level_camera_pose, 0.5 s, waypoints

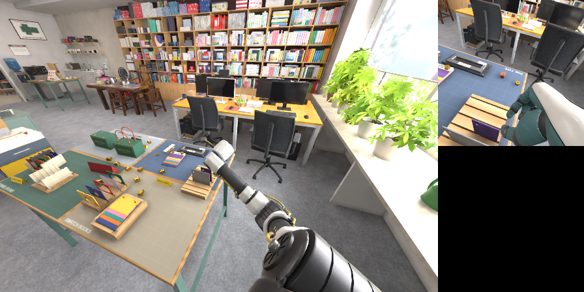R -33 522 647, -40 91 15, 37 1 93, 4, tips 15 33 125, 15 61 125, 6 44 74, -9 40 66, -21 39 59. Base. Head -46 32. Camera 712, 0 54 84, 100 0 0
R492631412460591515537501593004t500500500i500500500m500500500r500500500l500500500 B500500500 E500500

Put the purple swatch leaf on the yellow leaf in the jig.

R488634413460591515535500593004m500499499 E501500
